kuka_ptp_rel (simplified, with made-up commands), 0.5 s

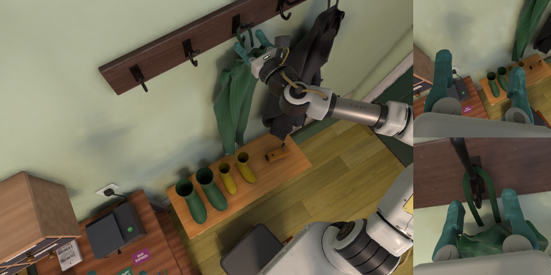R joints 85 58 101 113 -150 42 -91, 623 -307 1581, 98 -21 -2, -21 -97 12, 48. L joints 118 77 137 125 143 -54 -34, 398 243 1600, 75 -49 -44, -65 -69 -33, 72. Torso joints 989. Camera 328 48 2100, 31 -19 -93, -65 -75 -7

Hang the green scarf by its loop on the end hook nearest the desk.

R: PTP_REL {A1 -3.14, A2 0.01, A3 -2.48, A4 -3.58, A5 -0.78, A6 -1.17, A7 0.16}
L: PTP_REL {A1 0.04, A2 -0.01, A3 0.05, A4 0.04, A5 0.00, A6 0.01, A7 0.04}
